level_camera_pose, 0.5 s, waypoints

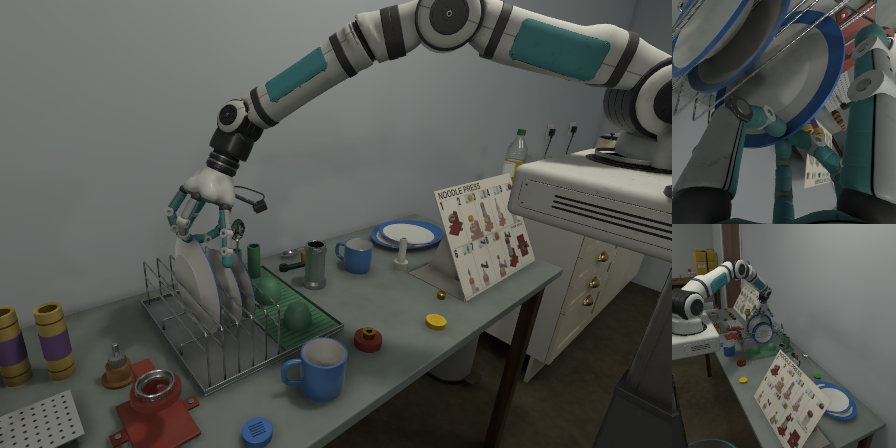R -266 331 705, -36 88 -31, -66 -47 -58, 6, tips 0 -10 132, 98 -32 141, 8 9 133, -7 9 133, -98 -32 141. Base. Camera 552, 2 37 93, 100 -6 0
R434583426464588469434453442006t500500500i500500500m500500500r500500500l500500500 B500500500

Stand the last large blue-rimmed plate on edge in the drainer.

R435575428465588469434453442016t500495500i513495489m502504499r498504500l490497492
